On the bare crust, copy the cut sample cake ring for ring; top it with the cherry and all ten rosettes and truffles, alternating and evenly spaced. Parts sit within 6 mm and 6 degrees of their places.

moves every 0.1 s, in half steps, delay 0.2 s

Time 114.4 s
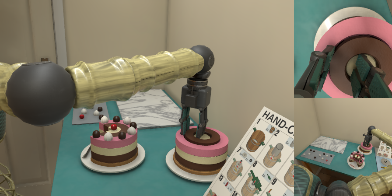C518 R540592447500600501586501448040e454535362

hold
hold
hold
R498494500
R498480500
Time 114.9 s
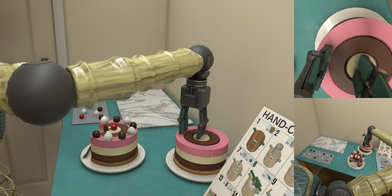C518 R540592447500600501586501448047e454534362

R501466494500496500540
R508468471500484500540
R512480447500472500538
R517492434500466498500
R520500431500464498500
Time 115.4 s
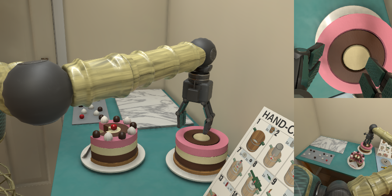C518 R541586441500600501591501459090e452535360

R520504431498462500500
R517502432498462500500
R516504440498466500500
R512510449498472500500
R506534469500482500500
